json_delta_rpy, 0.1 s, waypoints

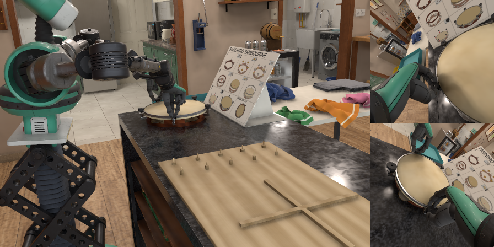R 461 -37 65, 3 2 -100, 54 84 3, 17, tips 15 31 123, 23 62 124, 6 65 125, -10 40 58, -21 40 53. L 435 238 65, 2 1 -100, -91 -42 -3, 16, tips 16 -31 124, 24 -62 125, 6 -62 124, -10 -40 62, -21 -40 56. Base. Camera 258 -1365 444, 18 94 -30, 98 -20 -6

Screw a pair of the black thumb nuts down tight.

{"right": {"position": {"x": 0.9, "y": 1.3, "z": 0.7}, "rotation": {"roll": 0.6, "pitch": 0.0, "yaw": -36.9}, "grip": 0.02, "thumb": {"thumb_x": 1.2, "thumb_y": 11.3, "thumb_z": -3.1}, "index": {"index_x": -0.6, "index_y": -4.7, "index_z": -1.0}, "middle": {"middle_x": 0.0, "middle_y": -7.7, "middle_z": -2.9}, "ring": {"ring_x": 0.0, "ring_y": 0.8, "ring_z": -1.7}, "little": {"little_x": -0.1, "little_y": 1.5, "little_z": -2.8}}, "left": {"position": {"x": 0.7, "y": 0.5, "z": 0.8}, "rotation": {"roll": 0.0, "pitch": -0.4, "yaw": -36.8}, "grip": 0.02, "thumb": {"thumb_x": 0.0, "thumb_y": -13.0, "thumb_z": -4.0}, "index": {"index_x": -1.5, "index_y": 8.0, "index_z": -2.7}, "middle": {"middle_x": 0.0, "middle_y": 5.1, "middle_z": -1.9}, "ring": {"ring_x": 0.1, "ring_y": -0.9, "ring_z": -4.6}, "little": {"little_x": -0.3, "little_y": -0.8, "little_z": -3.1}}, "base": {"forward": 0.2, "left": -0.1, "turn_left": 0.0}}
